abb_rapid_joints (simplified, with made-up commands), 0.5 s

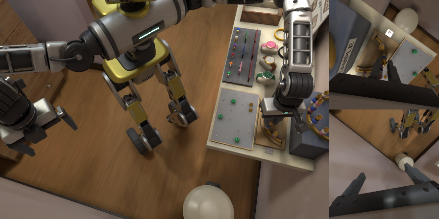R joints 36 115 -8 120 -56 104 -155, 252 -392 271, 0 0 -100, 0 100 0, 110. L joints 109 32 -120 82 -70 74 10, 516 189 83, 0 0 -100, -55 -84 0, 19. Torso joints 354. Base. Camera 627 -238 812, -43 20 -88, 56 82 -9
T_ROB_R: MoveAbsJ [35.7,115.1,-7.6,120.2,-56.2,104.1,-155.2], v10, fine, tool0;
T_ROB_R: g_MoveTo 110.0;
T_ROB_L: MoveAbsJ [109.4,32.0,-120.0,82.1,-70.1,74.0,9.5], v10, fine, tool0;
T_ROB_L: g_MoveTo 19.1;
Set_torso [353.5];
Set_base [0.0,0.0,0.0];

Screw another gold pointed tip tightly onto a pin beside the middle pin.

T_ROB_R: MoveAbsJ [35.8,115.0,-7.8,120.3,-56.3,104.0,-155.2], v10, fine, tool0;
T_ROB_L: MoveAbsJ [111.7,30.9,-124.1,82.2,-67.2,71.4,50.4], v40, fine, tool0;
T_ROB_L: g_MoveTo 0.1;
Set_torso [354.5];
Set_base [-0.3,0.0,0.0];
